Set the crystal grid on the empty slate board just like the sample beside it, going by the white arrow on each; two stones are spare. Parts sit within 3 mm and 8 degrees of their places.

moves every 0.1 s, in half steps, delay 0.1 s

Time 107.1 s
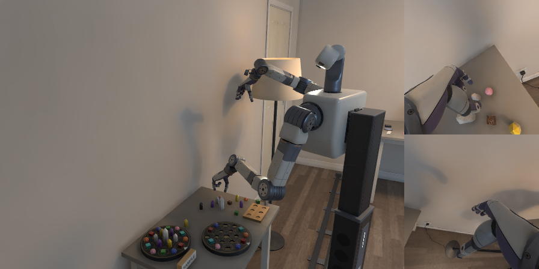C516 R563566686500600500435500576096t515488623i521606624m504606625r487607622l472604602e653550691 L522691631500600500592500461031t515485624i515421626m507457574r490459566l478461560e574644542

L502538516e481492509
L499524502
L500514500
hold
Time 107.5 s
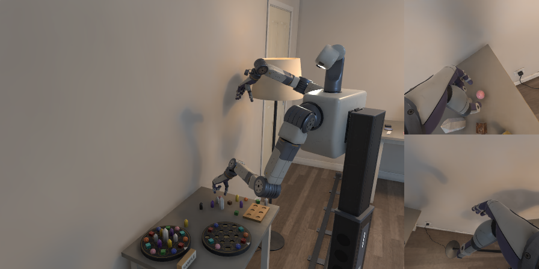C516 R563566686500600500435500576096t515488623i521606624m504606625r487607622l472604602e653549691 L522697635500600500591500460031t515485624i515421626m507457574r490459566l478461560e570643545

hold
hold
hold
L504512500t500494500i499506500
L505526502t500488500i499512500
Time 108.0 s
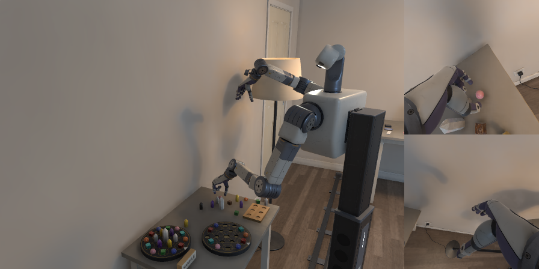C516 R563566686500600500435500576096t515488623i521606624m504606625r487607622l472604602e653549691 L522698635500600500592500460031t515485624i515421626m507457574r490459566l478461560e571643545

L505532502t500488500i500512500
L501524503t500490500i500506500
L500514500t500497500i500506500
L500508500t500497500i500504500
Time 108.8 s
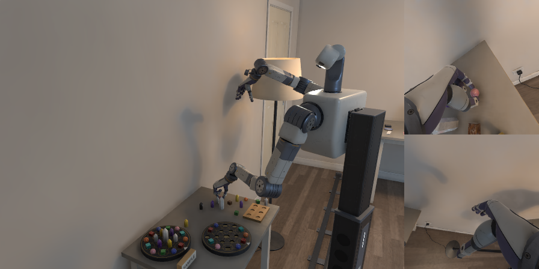C516 R563566686500600500435500576096t515488623i521606624m504606625r487607622l472604602e653549691 L523704635500600500592500460009t515471624i516437625m507457574r490459566l478461559e572643547

Lt501488497i501511497m500500497r500500497
L501494498m500500497r500500497l501500498
L501486498t501489497m500500497l501500498
L502470490500498500500t501491497i501509497m500500497r500500497l500500498
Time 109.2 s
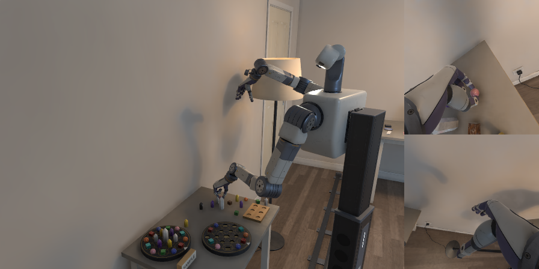C516 R563566686500600500435500576096t515488623i521606624m504606625r487607622l472604602e653549691 L523703635500600500591500460008t515470624i515437625m507457570r490460562l479461556e572643546

L503452477500494500500t501492498i501508498m500500497l500500498
L508436456500490500500t501493498i501507498m500500497r500499497l500500498
L512426433501488498500i501506498m500500497l500499498
L516424413499486497500t501493498m500499498r500499498e509502425
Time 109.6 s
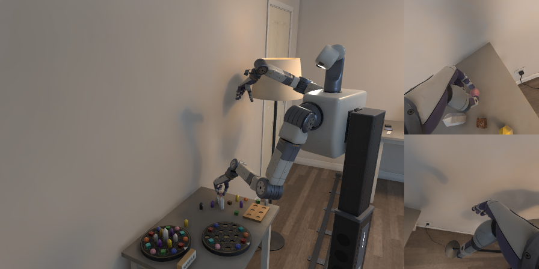C516 R563566686500600500435500576096t515488623i521606624m504606625r487607622l472604602e653549691 L524695631500600500593500463009t515470624i515437625m507456566r490460559l479461554e573644542

L517428401498484499500r500499499e510498417
L520440395498484499500t501492498i501508498l500499499
L520456395500484500500t501489497i502511497m500499499r499499499
L520474395500484500500t501487497i502512497l500499499
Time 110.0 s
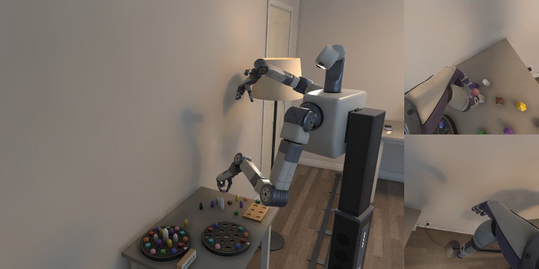C516 R563566686500600500435500576096t515488623i521606624m504606625r487607622l472604602e653550691 L527681613500600500596500472009t515470624i515437625m507456564r490458557l479459552e575644526

L518492394498482499500r499499499
L518512394498482499500t501488497r500499499
L518532394498484499500t501490497i501510497e541472411
L520548395500484500500t501493498i501508498e544466410
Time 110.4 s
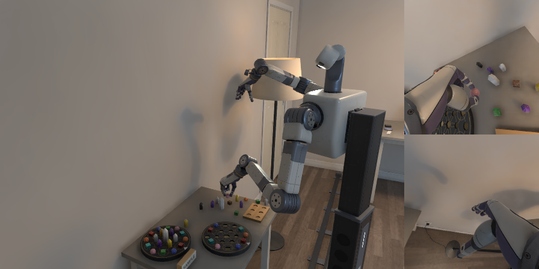C516 R563566686500600500435500576096t515488623i521606624m504606625r487607622l472604602e653550691 L531679593500600500599500483009t515469624i516437625m507455563r490457556l478458551e582641510

L520556393500484500500t501494498i501506498
L519558401500484500500t501495499i501505499m499501501r500500501l500500501
L515552411497484501500t500495499m499501502
L513544431497486501500t500494499i500506499
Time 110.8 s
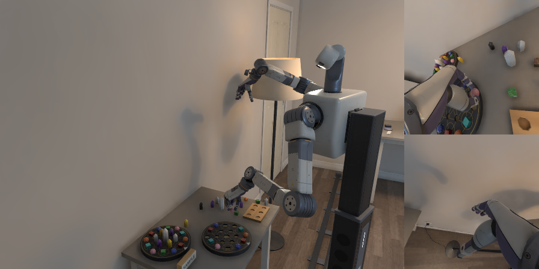C516 R563566686500600500435500576096t515488623i521606624m504606625r487607622l472604602e653550691 L534689573500600501600500494009t515470624i516437625m507455563r490457556l478458551e591634494

L508534456500490500500m500500501
L504524476l501501501
L501512492500498500500t501496499i501505499m500500501r500501501
L501506498t500497499i500504499m500500502r500501502l501501502
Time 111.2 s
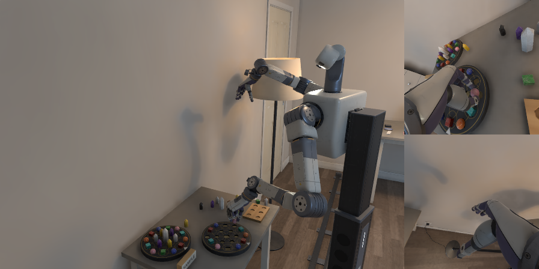C516 R563566686500600500435500576096t515488623i521606624m504606625r487607622l472604602e653550691 L536696563500600500600500501009t515470624i515436626m506456564r490457557l478459552e597631489

Lt500498499i500503499m500500503r500501503l501501502
Lm500500504r500501503l500501503
Lt500498500m500500504r500501503
Lt500495499i500505499l500500502
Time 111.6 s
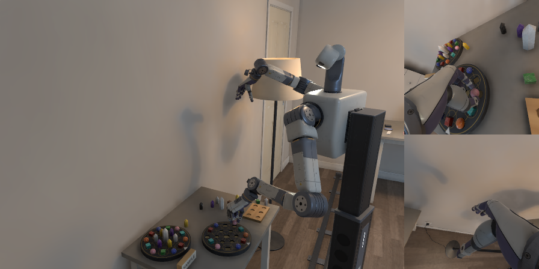C516 R563566686500600500435500576096t515488623i521606624m504606625r487607622l472604602e653550691 L536696562500600500600500501010t515471624i515436626m506456567r490459560l479460555e597631489

Lt500492498i501508498m500500499r500500499l501500500
L499506502i501507498m500500497r500499498l501499498
L499512502t501494499i501506499
L499518502t501495499i501505499r500499498e495502502
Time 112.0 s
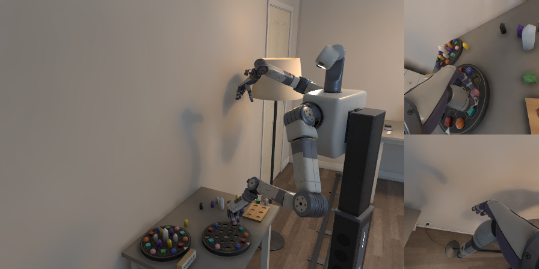C516 R563566686500600500435500576096t515488623i521606624m504606625r487607622l472604602e653550691 L536697562500600500600500501008t515470624i515437625m506456568r490459561l479460555e597631489

L500518500r500500499
L498514499t500496499i500504499m500500501
L498510499t500497499i500503499m500500502r500501501l500501501
L499506502t500498499i500502499r500501502l500501502
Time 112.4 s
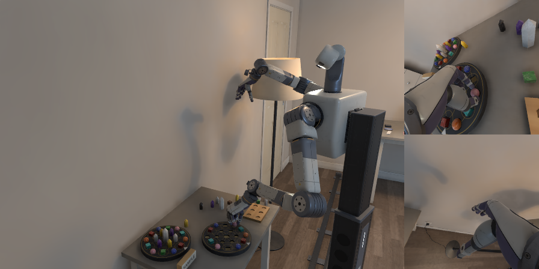C516 R563566686500600500435500576096t515488623i521606624m504606625r487607622l472604602e653550691 L536700563500600500600500501009t515470624i515437626m506456567r490458559l479459554e596632490

Lt500498500m500500503r500501503
Ll500500502
Lt501493499i501507499m500500501l500500501
Lt501491498i501508498m500500498r500499498l500499498
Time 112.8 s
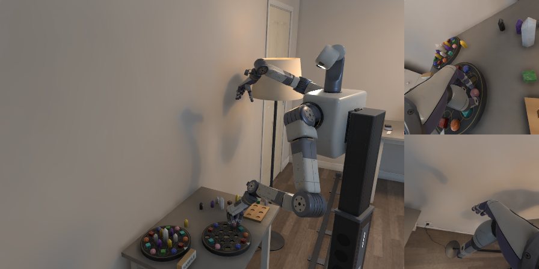C516 R563566686500600500435500576096t515488623i521606624m504606625r487607622l472604602e653550691 L536701563500600500600500501010t515471624i515436625m507457570r490460562l478460556e596632490

Lt500496499i500504499m500500499r500500499l500500499
L501500498t500501500i500499500m500500501r500501500
Lt500503500i500497500m500500501r500501501l500501501
Lt500505500i500495500r500500501l500500501
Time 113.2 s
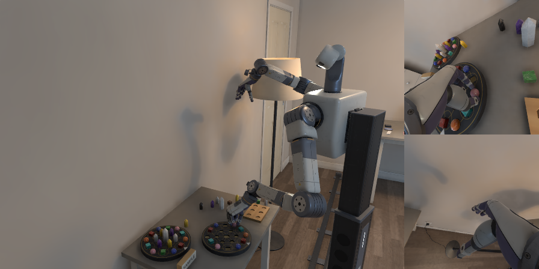C516 R563566686500600500435500576096t515488623i521606624m504606625r487607622l472604602e653550691 L536701563500600500600500501009t515471625i515436625m507456569r490460561l478460555e596632490

Lt500511500i500489500m500500501r500500501l500500501
Lt500511500i500489500m500500502r500500502l501500502
Lr500500502
Lt500503500m500500503r500500502
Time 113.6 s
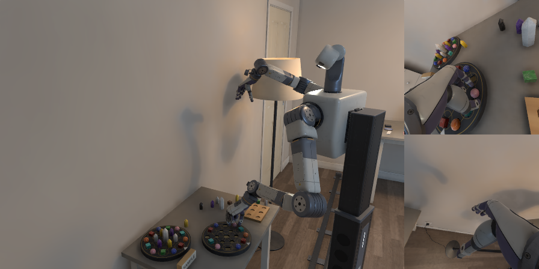C516 R563566686500600500435500576096t515488623i521606624m504606625r487607622l472604602e653550691 L536701563500600500600500501024t515480625i515426626m507457571r490460563l478461557e597632490

Lr500500502l500500502
hold
hold
L500498500
L501494503500502500500
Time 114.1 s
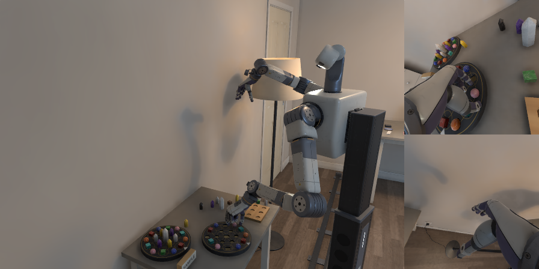C516 R563566686500600500435500576096t515488623i521606624m504606625r487607622l472604602e653550691 L536701563500600500600500501028t515483625i515423625m507457574r490460566l479461559e597632490

L501486507500504500500
L504480521500512500500
L508474543500524500500
L512478567500534500500
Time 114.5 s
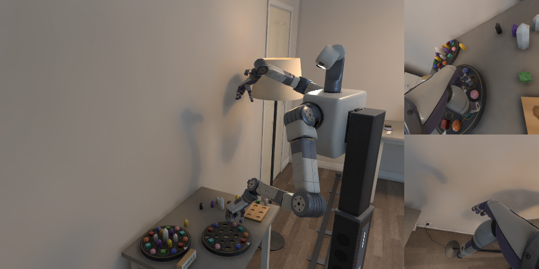C516 R563566686500600500435500576096t515488623i521606624m504606625r487607622l472604602e653550691 L536698565500600500600500496028t515483625i515423625m507457574r490460566l479461559e596632489

L517486586500540500500
L519498596500540500500e454518535
L519506596500542500500
L517512586500540500500
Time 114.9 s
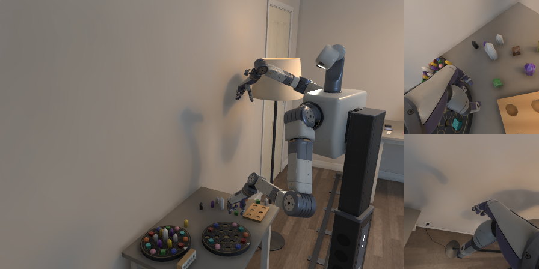C516 R563566686500600500435500576096t515488623i521606624m504606625r487607622l472604602e653550691 L540696581500600500596500471028t515483625i515423625m507457574r490460566l479461559e589634494

L515516570501534498500
L510514546503524499500
L507510525503514499500
L503504508500506500500
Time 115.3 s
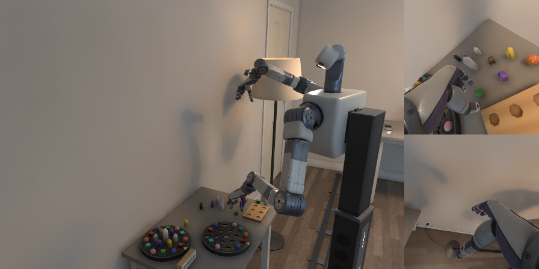C516 R563566686500600500435500576096t515488623i521606624m504606625r487607622l472604602e653549691 L542698594500600500587500451028t515483625i515423625m507457574r490460566l479461559e582637501

L499502502500502500500
hold
hold
L500498500
L500500500t500493500i500506500
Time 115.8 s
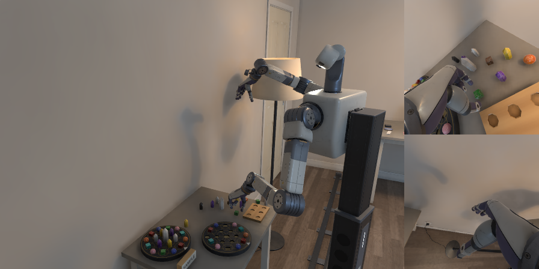C516 R563566686500600500435500576096t515488623i521606624m504606625r487607622l472604602e653549691 L542699594500600500587500450028t515483625i515423625m507457574r490460566l479461559e581637501

L502510501500498500500t500487500i500512500
L502522501500496500500t500488500i500512500
L502524501500496500500t500498500i500504500
L500522500t500495499i500506499l500500499
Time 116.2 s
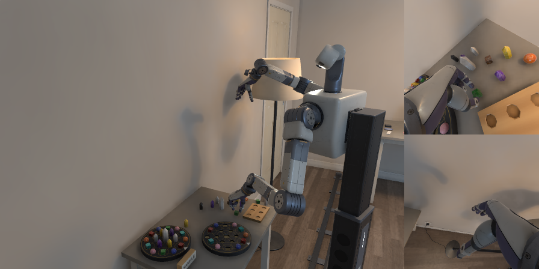C516 R563566686500600500435500576096t515488623i521606624m504606625r487607622l472604602e653550691 L543701594500600500587500451011t515472625i515434626m507457574r490460566l479461559e582637502

L500514500t500496500i500504500l501500500
Lt500496499i500504499
Lt501492498i501508498m500500498r500499498l500500499
Lt501487496i502513496m500500497r500500497l500500497
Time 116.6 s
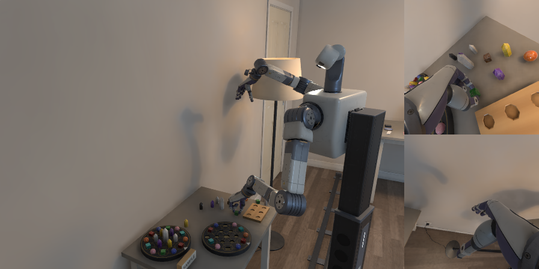C516 R563566686500600500435500576096t515488623i521606624m504606625r487607622l472604602e653549691 L543703594500600500588500452008t515470624i515437625m507457574r490460566l479461559e583638503

hold
Lt501487496i502513496m500500497r500500497l501500497
Lm500500497r500500497
Lm500500497l501499498e512504503
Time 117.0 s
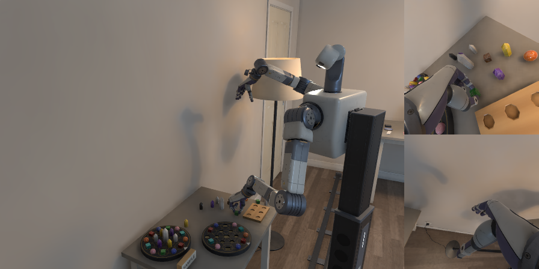C516 R563566686500600500435500576096t515488623i521606624m504606625r487607622l472604602e653549691 L543703594500600500588500452006t515469624i515439625m507456570r491460562l479461556e583638503

Lm500500497r499500497l500500498e539512510
Le564518517
L502500501m500500497r500499497l500500498e577518525
Le577516529
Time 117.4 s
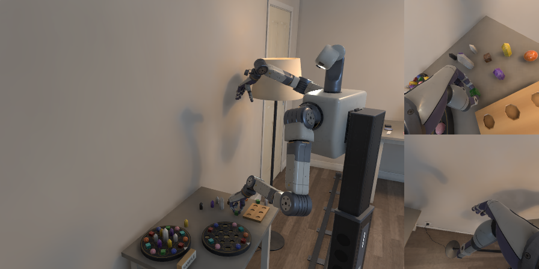C516 R563566686500600500435500576096t515488623i521606624m504606625r487607622l472604602e653550691 L543703594500600500588500452006t515468624i515439625m507456567r490460559l479460553e589640504

Lm500500497l500499498e575514533
L501496498
L502482495500502500500m499499498r499499499l500499499
L505466478500510500500e503486469
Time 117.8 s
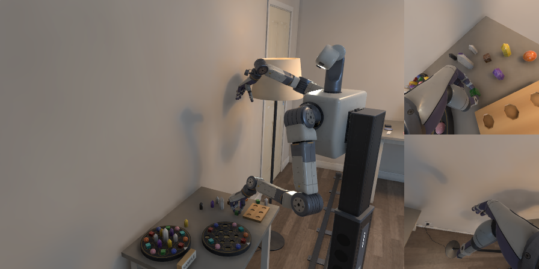C516 R564566686500600500435500576096t515488623i521606624m504606625r487607622l472604602e653550691 L543703594500600500588500452006t515468624i515439625m507456564r491459557l479459551e602642509

L513450455500520500500
L517446427500530500500r500498499l500499500
L521448402500538500500
L516462387500540500500
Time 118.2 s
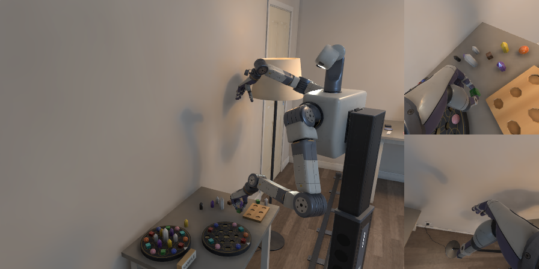C516 R563566686500600500435500576096t515488623i521606624m504606625r487607622l472604602e653550691 L545694584500600500580500440006t515468624i515439625m506455563r490457556l478458551e601637498

L509478384500542500500
L499492388500542500500
L490498389501542498500
L479500393501542498500
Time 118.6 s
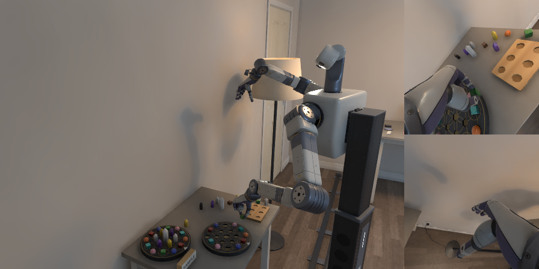C516 R563566686500600500435500576096t515488623i521606624m504606625r487607622l472604602e653550691 L547690562499600500560500420006t515468624i515439625m506455563r490457556l478458551e589615473

L470500393500542500500
L470500413500536500500
L476500444500524500500e437428499
L482500470498514499500e480474500
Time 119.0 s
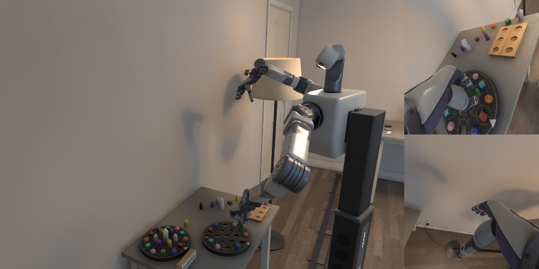C516 R563566686500600500435500576096t515488623i521606624m504606625r487607622l472604602e653550691 L542690544500600500537500407006t515468624i515439625m506455563r490457556l478458551e568587463

L485500478497508501500e516500494
L490500478498508499500e533512490
L490500478500508500500e537514490
L489500480500510500500e532512492
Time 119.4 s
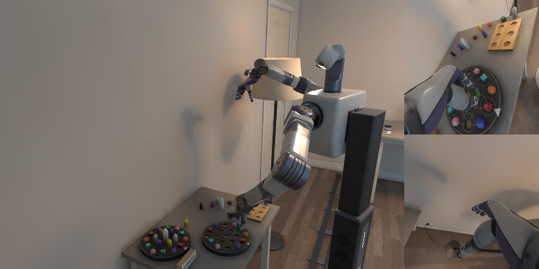C516 R564566686500600500435500576096t515488623i521606624m504606625r487607622l472604602e653550691 L539690539500600499531499405006t515468624i515439625m506455563r490457556l478458551e568585463

L487500479500510500500e524510495
L489500480501510498500e517506496
L484502476500512500500e519508495
L470510459500520500500e535532500
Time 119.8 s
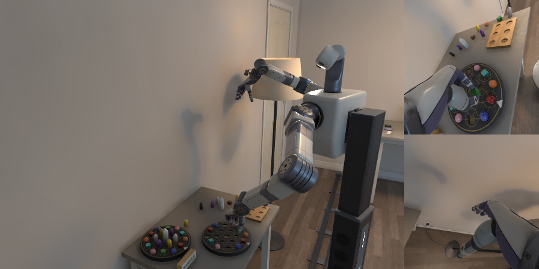C516 R563566686500600500435500576096t515488623i521606624m504606625r487607622l472604602e653550691 L537690535501600499525499403006t515468624i515439625m506455563r490457556l478458551e573587461

L451518442502528501500e549560508
L447522437503532499500e533568519
L450526445502532501500e503554523
L463522464500524500500
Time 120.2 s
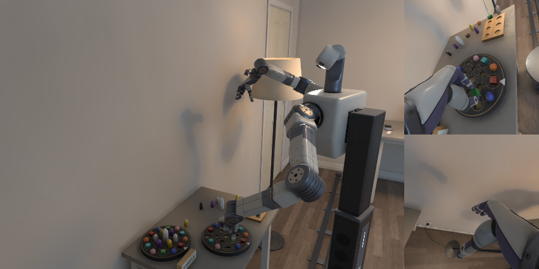C516 R564566686500600500435500576096t515488623i521606624m504606625r487607622l472604602e653550691 L528693525500600500508500400006t515468624i515439625m506455563r490457556l478458551e580596463

L478516480500514500500
L492508492
hold
hold
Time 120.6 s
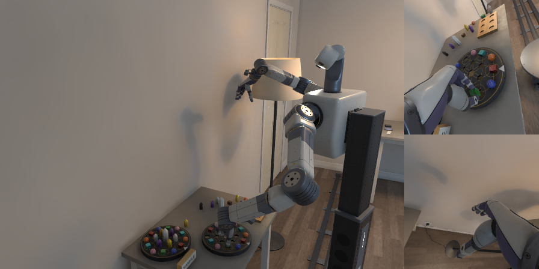C516 R563567686500600500435500576096t515488623i521606624m504606625r487607622l472604602e653550691 L524696521500600501499501400006t515468624i515439625m506455563r490457556l478458551e578600466

hold
hold
L499508502
L501514503499498502500
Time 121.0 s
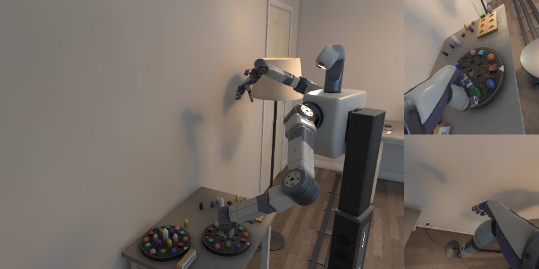C516 R563566686500600500435500576096t515488623i521606624m504606625r487607622l472604602e653550691 L524696521500600500499500400006t515468624i515439625m506455563r490457556l478458551e578600466

L502520501
L502520501499498502500
L500518500
L499512502
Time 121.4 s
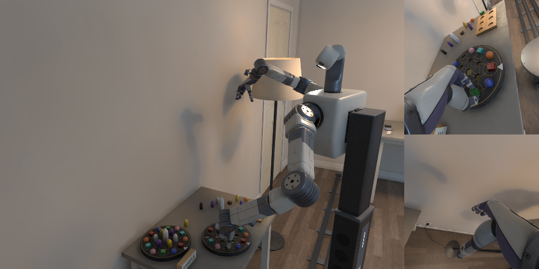C516 R563566686500600500435500576096t515488623i521606624m504606625r487607622l472604602e653550691 L524700521499600500500500400006t515468624i515439625m506455563r490457556l478458551e578603467

hold
hold
hold
Lt500494498i501507498
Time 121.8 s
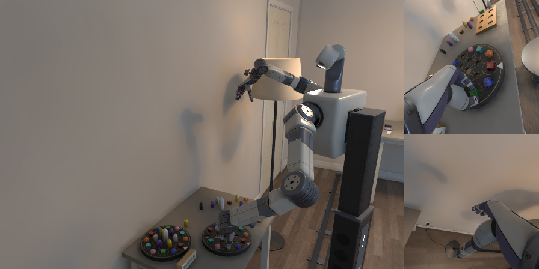C516 R563566686500600500435500576096t515488623i521606624m504606625r487607622l472604602e653550691 L524701522499600500500500400006t515468624i515439625m506455563r490457556l478458551e578604467

Lt500501500i500501500
Lt500502500i500498500
Lt500503500i500496500
Lt500510500i500488500m500500502r500501502l500501501
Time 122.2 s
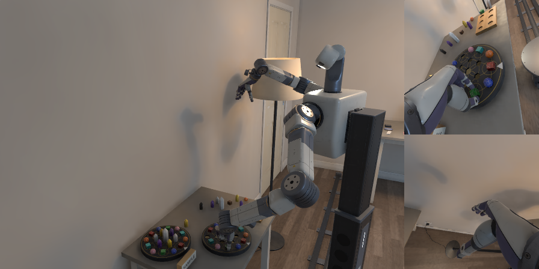C516 R563566686500600500435500576096t515488623i521606624m504606625r487607622l472604602e653550691 L524701522499600500500500400010t515471624i515437625m506455563r490457556l478458551e578604467

Lt500513500i499486500m500503504r500504504l501502505
Lt500510500m500500506r500501505l500501503
Li500496500m500500506r500501503l501501505
Li500499500m500500506r500499504l500501504
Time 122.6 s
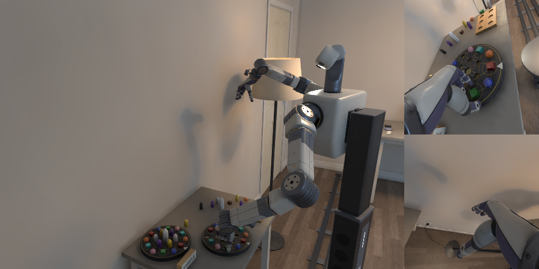C516 R563566686500600500435500576096t515488623i521606624m504606625r487607622l472604602e653550691 L524701521499600500500500400028t515483624i515423625m506456568r490459560l478460555e578604467

Lm500500505
Lm500500504r500499503l500501502
L500498500r500500502l501500501
L500492500l501500501
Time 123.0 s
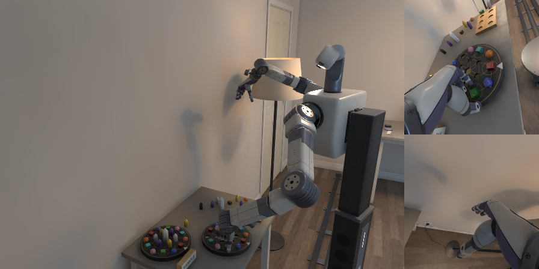C516 R563566686500600500435500576096t515488623i521606624m504606625r487607622l472604602e653550691 L524701521499600500500500400029t515483624i515423625m506456574r490458564l478461559e578604467

L500482500r500501501
L505470509500498500500r500501501
L515462526
L528466551500496500500e491466485
